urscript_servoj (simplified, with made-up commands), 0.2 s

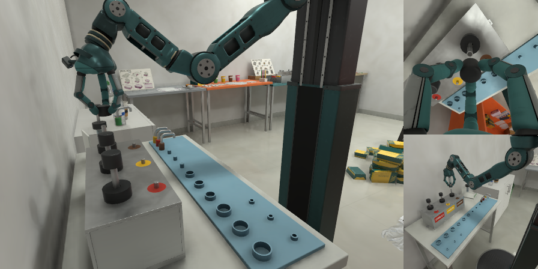R joints 9 48 82 16 -93 160, 639 -56 258, -1 -2 -100, -95 -30 1, 28, tips 0 -22 152, 19 11 151, -19 11 151. Torso joints 698. Base. Camera 661 612 376, -40 -86 -31, -90 43 -4
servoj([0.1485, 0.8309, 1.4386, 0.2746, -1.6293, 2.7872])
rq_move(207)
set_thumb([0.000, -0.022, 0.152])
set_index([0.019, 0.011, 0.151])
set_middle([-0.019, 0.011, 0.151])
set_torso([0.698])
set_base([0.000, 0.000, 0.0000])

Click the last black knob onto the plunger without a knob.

servoj([0.1504, 0.8300, 1.4365, 0.2758, -1.6252, 2.7867])
rq_move(232)
set_thumb([0.000, -0.007, 0.145])
set_index([0.000, -0.002, 0.140])
set_middle([0.000, -0.002, 0.140])
set_base([0.000, 0.000, 0.0001])
